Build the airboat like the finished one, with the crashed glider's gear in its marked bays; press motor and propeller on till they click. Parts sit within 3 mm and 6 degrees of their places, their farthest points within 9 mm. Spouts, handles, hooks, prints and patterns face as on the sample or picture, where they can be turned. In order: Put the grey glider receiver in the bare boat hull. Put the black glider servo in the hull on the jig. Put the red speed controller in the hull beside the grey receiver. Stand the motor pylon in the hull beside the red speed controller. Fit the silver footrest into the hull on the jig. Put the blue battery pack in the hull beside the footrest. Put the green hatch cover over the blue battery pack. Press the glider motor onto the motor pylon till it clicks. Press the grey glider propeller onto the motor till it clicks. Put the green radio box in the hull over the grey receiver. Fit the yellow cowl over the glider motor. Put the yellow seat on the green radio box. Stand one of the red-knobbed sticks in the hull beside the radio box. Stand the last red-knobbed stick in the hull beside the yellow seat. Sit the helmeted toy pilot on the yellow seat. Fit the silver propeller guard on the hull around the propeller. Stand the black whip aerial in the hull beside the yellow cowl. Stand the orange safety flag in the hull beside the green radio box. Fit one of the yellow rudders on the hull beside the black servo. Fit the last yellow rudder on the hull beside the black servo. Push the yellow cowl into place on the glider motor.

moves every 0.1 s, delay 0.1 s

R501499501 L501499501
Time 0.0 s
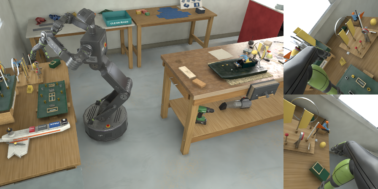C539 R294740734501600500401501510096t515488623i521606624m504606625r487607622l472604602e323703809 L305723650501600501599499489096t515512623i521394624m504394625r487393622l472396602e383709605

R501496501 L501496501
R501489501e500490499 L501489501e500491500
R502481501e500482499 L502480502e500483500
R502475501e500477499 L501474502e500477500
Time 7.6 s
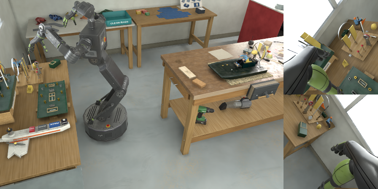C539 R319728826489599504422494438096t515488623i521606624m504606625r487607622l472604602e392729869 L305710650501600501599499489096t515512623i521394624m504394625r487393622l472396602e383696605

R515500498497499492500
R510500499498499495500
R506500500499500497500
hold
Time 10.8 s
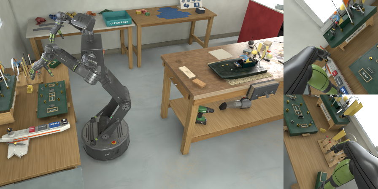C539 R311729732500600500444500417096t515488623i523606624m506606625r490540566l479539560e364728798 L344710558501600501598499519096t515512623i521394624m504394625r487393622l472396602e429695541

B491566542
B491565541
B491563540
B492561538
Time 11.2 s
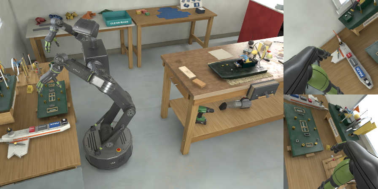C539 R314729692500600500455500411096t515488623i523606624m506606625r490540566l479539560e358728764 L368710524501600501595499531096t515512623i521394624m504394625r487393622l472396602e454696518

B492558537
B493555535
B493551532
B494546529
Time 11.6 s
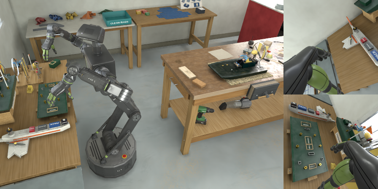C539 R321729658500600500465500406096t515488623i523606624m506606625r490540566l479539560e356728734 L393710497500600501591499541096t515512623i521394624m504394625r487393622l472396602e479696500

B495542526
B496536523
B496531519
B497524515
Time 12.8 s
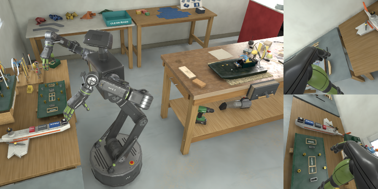C539 R330729627500600500475500403096t515488623i523606624m506606625r490540566l479539560e358728702 L419709474500600501586499551096t515512623i521394624m504394625r487393622l472396602e508696484

R500509494t500503501i500496501m500496500
R499521488t500512501i500485501m500488500
R501530476m500488500
R504534464t500512500i501489500m500488500e492510491
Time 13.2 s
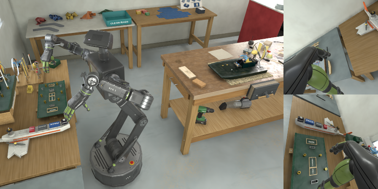C539 R330735623500600500475500403086t515495625i523595626m506598625r490540566l479539560e358731701 L419710474500600501586499551096t515512623i521394624m504394625r487393622l472396602e508696484

R508534454500497500500t500511500i501489500m500488500e481519477
R511531446499494500500t500512500i500495500m500488500e473530461
R511528442499491501500t500506500i500496500m500495500e471532449
R510526441500490501500t500504500i500497500m500496500e474531445
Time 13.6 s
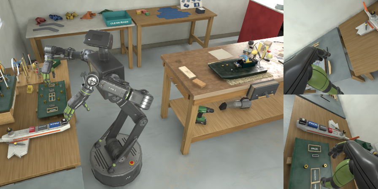C539 R334749602501600500481500402059t515509624i524584626m506583625r490540566l479539560e350739691 L419709474500600501586499551096t515512623i521394624m504394625r487393622l472396602e508695484

R508524441499489500500t500510499i500494499m500495499r500500499l500500499
R507523441499489500500t500502500i500498500m500498500r500499500
R505522441499489500500t501512499i499494500m500494499r500500498l500500499
R503522441499488500500t500496500i500502500m500502500r499500500l500500501
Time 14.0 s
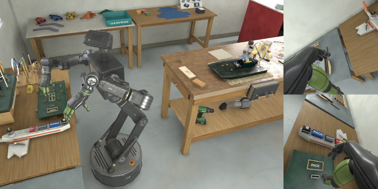C539 R337760577501600501497501400049t515515624i524580625m506580625r490540566l479539559e341751667 L419710474500600501586499551096t515512623i521394624m504394625r487393622l472396602e508695484

R500522441499488501500i500502500l500500501
R498522441499489501500r500500501
R496522442499489500500
R494523443499489500500
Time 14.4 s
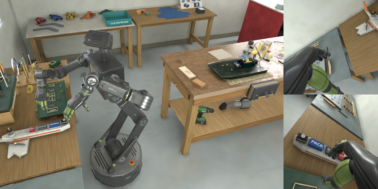C539 R337769550500600501514501401053t515513624i524581625m506581625r490540566l478539560e338756643 L419710474500600501586499551096t515512623i521394624m504394625r487393622l472396602e508696484

R492524447499490500500
R491524453499492500500
R491521467499494500500
R493517480499496500500
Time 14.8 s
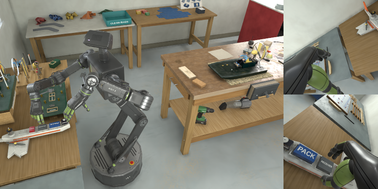C539 R334779528500600501528501404054t515512624i524581625m506582625r490540566l479539560e341755622 L419710473500600501586499551096t515512623i521394624m504394625r487393622l472396602e508696484

R496510492499498500500
hold
hold
hold
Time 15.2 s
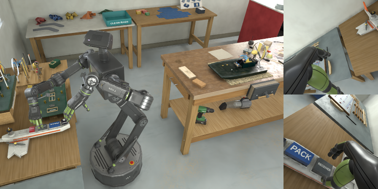C539 R333783524500600500531500405054t515512624i524581625m506582625r490540566l479539560e342755616 L419710474500600501586499551096t515512623i521394624m504394625r487393622l472396602e508695484

hold
hold
R500498502
R499498503
hold
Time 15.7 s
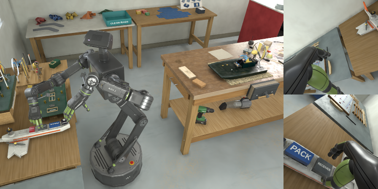C539 R333783524500600500531500405054t515512624i524581625m506582625r490540566l479539560e342755616 L419710474500600501586499551096t515512623i521394624m504394625r487393622l472396602e508695484

R500498502
hold
hold
R502504500
R503510498499500500500
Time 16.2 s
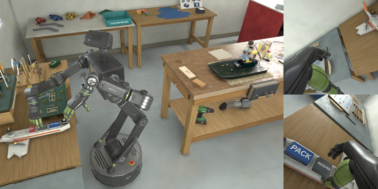C539 R333783525500600500531500405054t515512624i524581625m506582625r490540566l479539560e342755616 L419710474500600501586499551096t515512623i521394624m504394625r487393622l472396602e508695484

R503514498
R502513499t500506500i500495500m500496500
R501511500
R500508501i500495500m500496500
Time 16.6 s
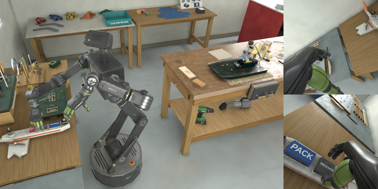C539 R333789523501600499531499405049t515515624i524579625m506580625r490540566l479539560e344757616 L419710474500600501586499551096t515512623i521394624m504394625r487393622l472396602e508695484

R500504502t500504500i500495500m500496500
Ri500495500m500496500
Rt500498500i500495500m500496500
Rt500498500i500495500m500496500
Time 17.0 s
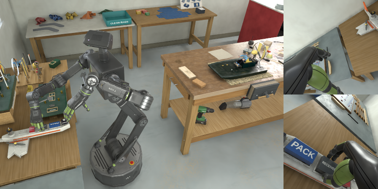C539 R333791523500600499531499405041t515518624i524573625m506575625r490540566l479539560e344758616 L419710474500600501586499551096t515512623i521394624m504394625r487393622l472396602e508695484

Ri500495500m500496500
Ri500494500m500496500
Ri500500499m500496500
Rm500496500
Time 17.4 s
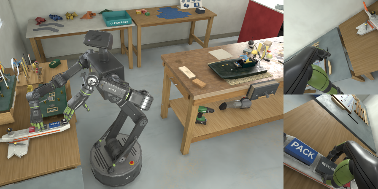C539 R333791523500600499531499405038t515515624i524568626m506570625r490540566l479539560e344758616 L419710474500600501586499551096t515512623i521394624m504394625r487393622l472396602e508695484

Ri500502500m500496500
Rt500506500i500497500m500499500l500500499
Rt501515498i499493499m500496498r500500497l501500498
Rt501522496i499489498m500493497l501500497
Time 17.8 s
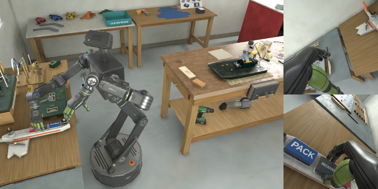C539 R333790523500600499531499405038t515515624i524569625m506568625r490540566l478539560e344758616 L419710474500600501586499551096t515512623i521394624m504394625r487393622l472396602e508695484

Rt501521496m500491497r500500497
Rt501521496i499488497m500490497r500500497l501500497
Rr500500497
Rr500500497l501500498
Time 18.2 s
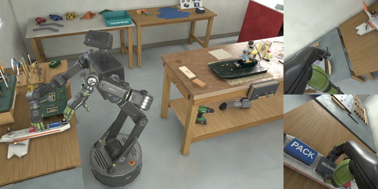C539 R333790523500600499531499405035t515518624i524567625m506568625r490540562l479539556e344758616 L419710474500600501586499551096t515512623i521394624m504394625r487393622l472396602e508695484

Rr500500497l500500498
R501497502
R500490503r500501497l500501498
R499483506500501501500
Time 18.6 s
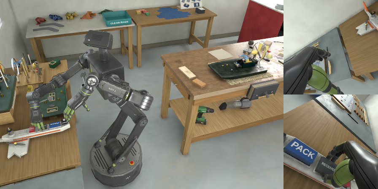C539 R333790523500600499531499405035t515518624i524567625m507568625r490540559l479539554e344758616 L419710474500600501586499551096t515512623i521394624m504394625r487393622l472396602e508695484

R496478519500505501500
R492478534499511500500t502522495r499501499l500501499
R489483547499519500500
R488489555500526500500
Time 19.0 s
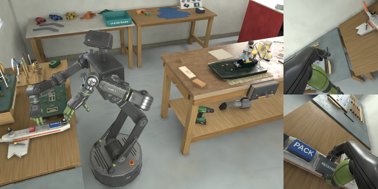C539 R331782531500600499523499403035t515518624i524567625m507568625r490541557l479540552e341757624 L419710473500600501586499551096t515512623i521394624m504394625r487393622l472396602e508695484

R489493558500530500500t503521496m499490496r500502499l500501499
R490495558500532499500
R492497558500533499500
R493499557501534500500
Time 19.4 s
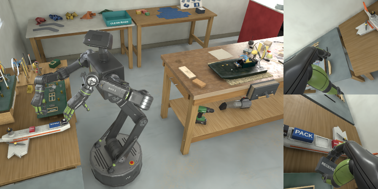C539 R326779558500600499475499403034t516518624i524567625m506567625r490543556l478542551e343761653 L419710474500600501586499551096t515512623i521394624m504394625r487393622l472396602e508696484

R494500557501534500500
R495501557500534500500
R496504558500533500500
R498506558500532500500
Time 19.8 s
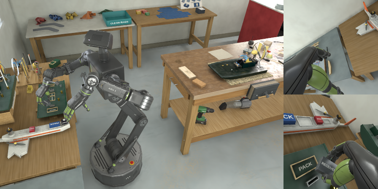C539 R324780579499600499436499423034t516517624i524567625m506567625r490543556l478542551e348761668 L419710474500600501586499551096t515512623i521394624m504394625r487393622l472396602e508696484

R500508554500530500500
R501510547500526499500
R502513534501520499500
R502514520501513500500
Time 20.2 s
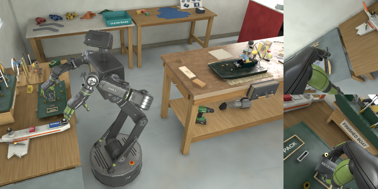C539 R323784603500600499408499461034t516517624i524567625m506567625r490543556l478542551e358758687 L419710474500600501586499551096t515512623i521394624m504394625r487393622l472396602e508696484

R501509509501507500500
R500503502
Rt501522496i498489497m500491497
R500500500
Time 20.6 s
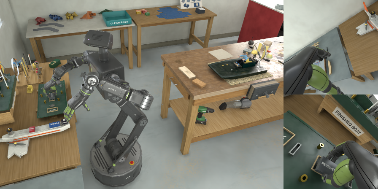C539 R324787606500600500405499469034t516517624i524567625m506567625r490543556l478542551e360758688 L419710474500600501586499551096t515512623i521394624m504394625r487393622l472396602e508696484

hold
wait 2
R501500501
hold
hold
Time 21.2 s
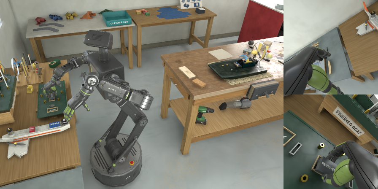C539 R324787606500600500405500469034t515518625i524567625m506568625r490543556l478542551e360758688 L419710474500600501586499551096t515512623i521394624m504394625r487393622l472396602e508696484

hold
R499500500
R498501499499500499500
R497501498498500499500
R497501499497500499500
R498502500498501499500
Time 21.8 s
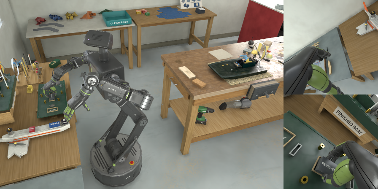C539 R323788606501600498405500469034t515518625i524567625m506568625r490543556l478542551e360759688 L419710474500600501586499551096t515512623i521394624m504394625r487393622l472396602e508696484

R499503500
R500504500500500500500
R501505501
R501506501
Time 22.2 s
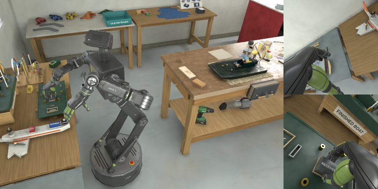C539 R322790605502600497405501470034t515518625i524567625m506568625r490543556l478542551e361759688 L419710474500600501586499551096t515512623i521394624m504394625r487393622l472396602e508696484

R500505501
R500499501
hold
hold
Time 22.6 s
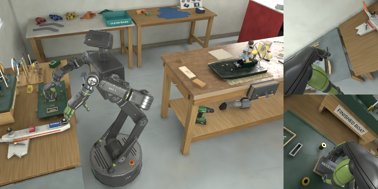C539 R323791605502600497405501470034t515518625i524567625m506568625r490543556l478542551e361759688 L419710474500600501586499551096t515512623i521394624m504394625r487393622l472396602e508696484

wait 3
Rt501521496
Rt500510499i499495499m500496499
Rt500499500i500501500m500501500
Rt500498500i500502500m500502500
